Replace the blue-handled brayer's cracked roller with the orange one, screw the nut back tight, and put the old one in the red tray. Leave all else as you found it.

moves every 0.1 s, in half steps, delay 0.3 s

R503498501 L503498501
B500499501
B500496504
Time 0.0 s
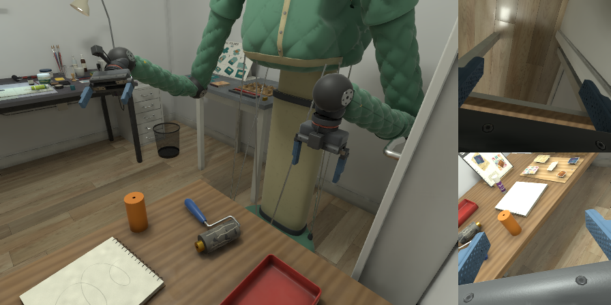C528 R413558422505538407401513500110e460583579 L561593397500600500571500430110e661580460

B500491508
B500486512
B500482516
B500478520
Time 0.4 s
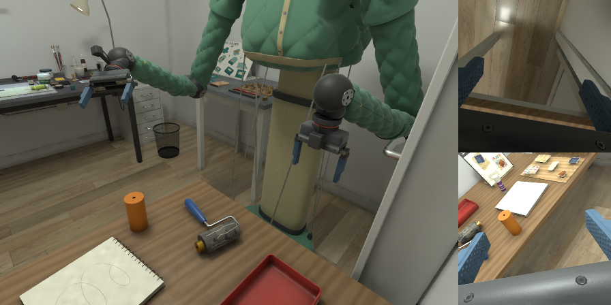C528 R413558421506538408401513499110e458583579 L561593398500600500572500431110e660580463

B501473524
R501496502 B501468528
B501465531
B501460536
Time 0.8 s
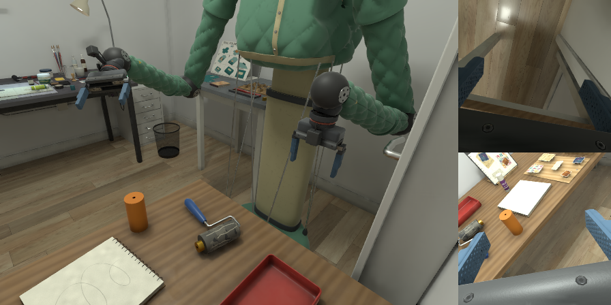C528 R412558420510538408401513495110e451583579 L561593403500600500575500434110e658580470

B501457539
B501453541
B502449545
B502447546
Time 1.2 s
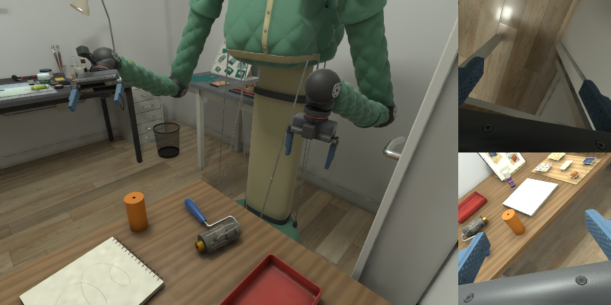C528 R409558416520538410402513484110e429583578 L559593415500600500582500442110e647580494

B502445549
B503441553
B503439554
B503438555
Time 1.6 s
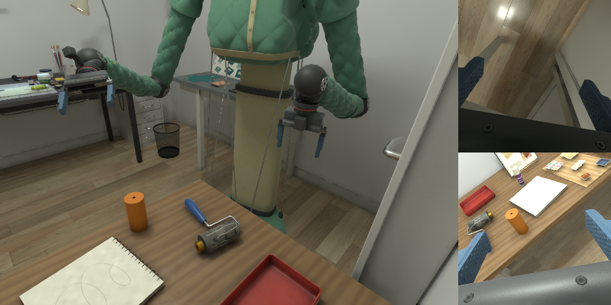C528 R406558410532538413405513471110e405583574 L555593430500600500589500454110e632580520

B503437556
B503435558
B503432560
B503434559
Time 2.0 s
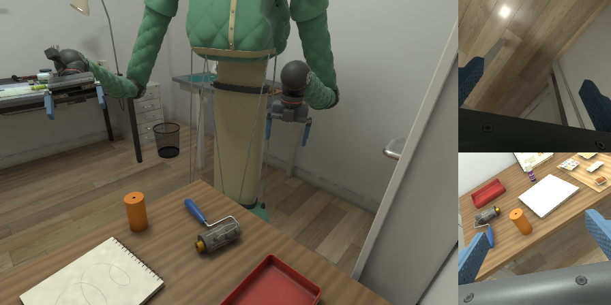C528 R404558403545538419411513456110e377583564 L548593447500600500595500469110e609580547

B503433559
B504431561
B504433560
B503433560
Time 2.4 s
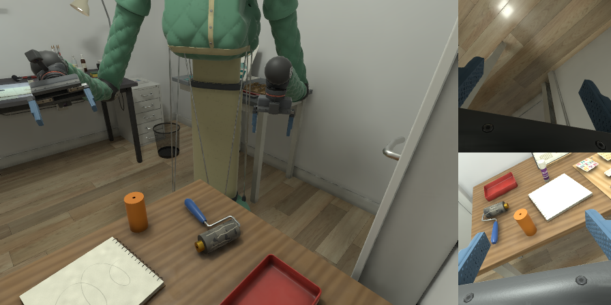C528 R403558396558538428420513442110e348583550 L537593463500600500599500486110e580580573

B503434559
B503435557
B503437556
B503439554
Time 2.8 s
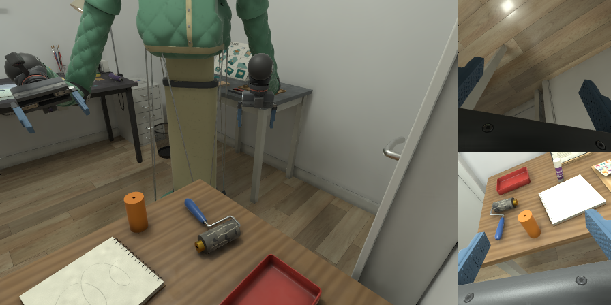C528 R403558388570538439431513429110e323583530 L524593477500600500600500503110e547580593

B503442552
B503443551
B502447547
B502448546
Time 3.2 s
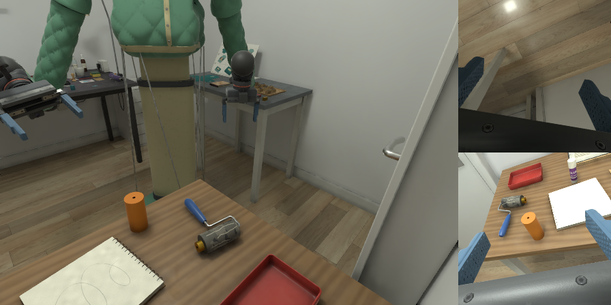C528 R405558381579538451443513419110e303583508 L509593488500600500598500519110e514580606

B501453541
B501457538
B501460535
B501464532
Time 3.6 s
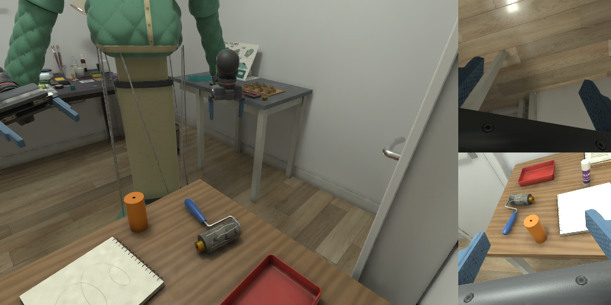C528 R406558375585538462455513412110e289583488 L496593495500600500595500532110e485580613

B501468529
B501472525
B501475522
B500481517
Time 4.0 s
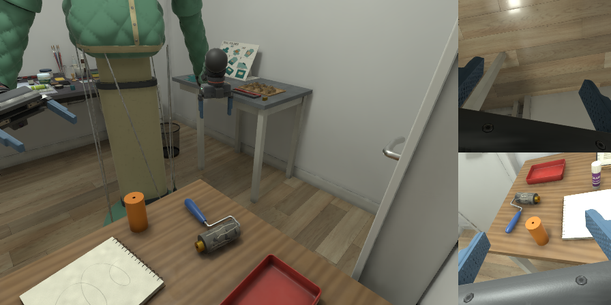C528 R408558371587538469462513408110e282583476 L487593499500600500592500539110e469580615

B500486513
B500490509
B500494505
hold
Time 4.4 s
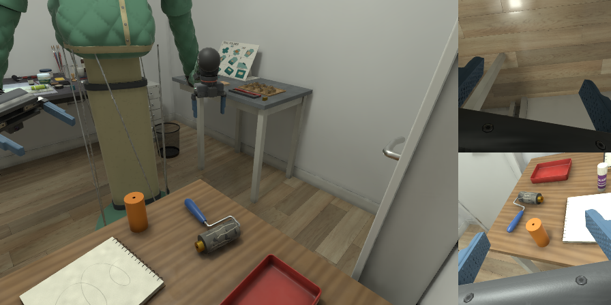C528 R410558369589538475468513406110e277583464 L481593501500600500589500545110e453580616

hold
hold
L499500487499512499460
L498502467496526496460
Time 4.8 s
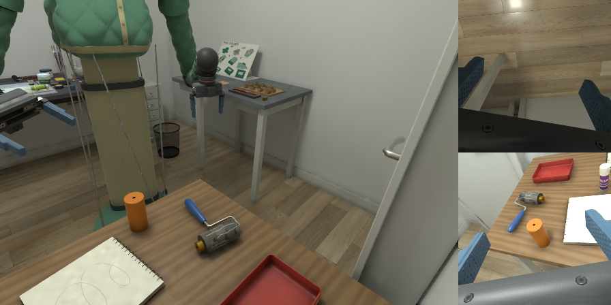C528 R410558369589538476469513406110e276583462 L480593502500600500589500546110e451580616

L498504435490550492460
R503498503500500500460 L498506405486572488463
R514502501500498503460 L498508384487588482500
R530506500500498506460 L496508369488596478500e650494406
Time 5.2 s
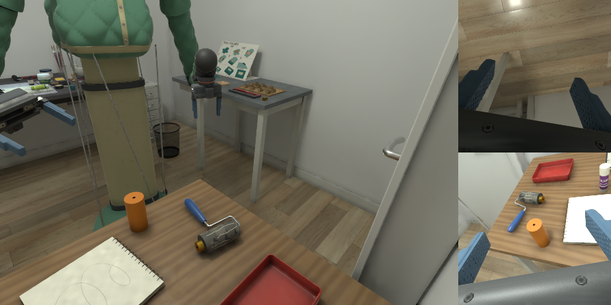C528 R410558369589538476469513406110e276583462 L479594494503600497596498528069e461580613

R557512497498496510460 L494508368490598474500e637490393
R581520497496492514460 L494506368493598471500e627484386
R599526497496490520474 L494506368495600467500e617478379
R605528497496490522500 L494506374498594467500e598476382
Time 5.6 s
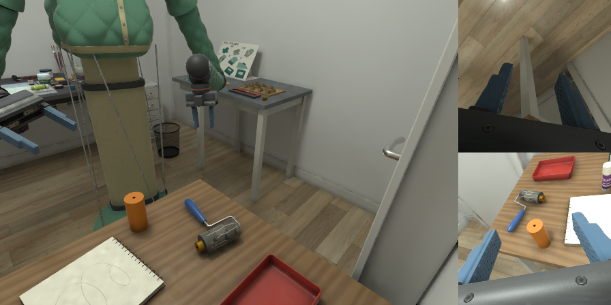C528 R414559368589540477470512406072e278584460 L479596472511598487595486473050e483579601

R611528498496490522500 L494506374499592463500e586474377
R609526496496490520500 L494504374501590462500e573472375
R602526497498488518500 L491504371502590458500e565470372
R595524498498488518500 L492504368505592452500e557466369
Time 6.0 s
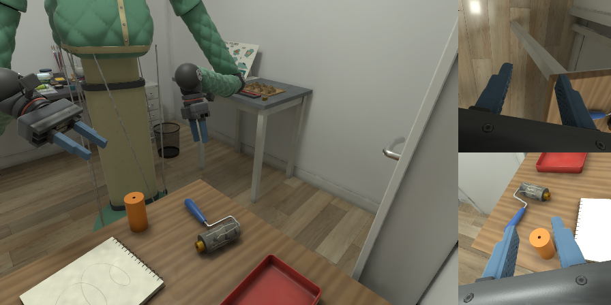C528 R439566367583553482476505403039e299586445 L478598441522594472542465416050e511574571

R571518498499492514500 L492504365509592447500
R543510499500496508500 L492504368510588445500
R520502501 L490502372512582444500
L489500383513574448500
